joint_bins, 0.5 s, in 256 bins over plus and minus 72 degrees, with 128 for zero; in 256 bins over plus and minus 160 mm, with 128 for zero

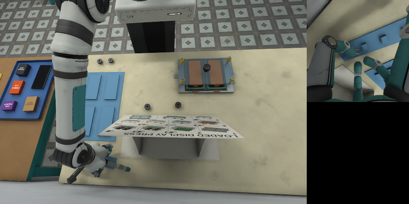R joints 15 68 61 0 51 166, 719 -172 23, 0 0 -100, -100 2 0, 23, tips 0 -19 132, 113 -36 129, 12 16 133, -12 16 133, -113 -36 129. Torso joints 780. Base. Camera 760 110 739, -39 -10 -92, -3 99 -10

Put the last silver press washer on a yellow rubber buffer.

128 131 127 128 126 128 37 128 128 128 128 128 128 128 128 128 128 128 128 128 128 128 128 128 128 128
